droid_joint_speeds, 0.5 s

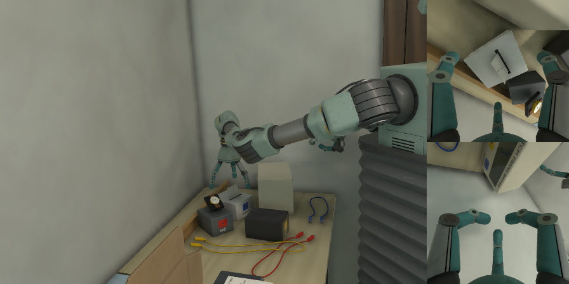R joints 35 2 -46 124 42 -121 48, 526 41 253, 77 28 -57, 34 58 74, 29, tips 0 -22 133, 20 11 133, -19 11 133. L joints 62 34 -46 58 97 -122 82, 609 371 130, 0 0 -100, -88 -47 0, 142, tips 0 81 146, 70 -40 147, -70 -40 147. Torso joints 432. Base. Camera -652 858 625, 92 -31 -24, -34 -94 -8

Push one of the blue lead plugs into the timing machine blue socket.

[-0.01, -0.02, 0.00, 0.03, 0.03, -0.08, 0.01, 0.81, 0.000, 0.004, 0.000, -0.005, -0.001, 0.001, 0.003, -0.002, 0.000, 0.00, 0.00, 0.00, 0.00, 0.01, -0.01, 0.01, 0.00, 0.000, 0.000, 0.000, 0.000, 0.000, 0.000, 0.000, 0.000, 0.000, 0.000, 0.000, 0.000, 0.000]
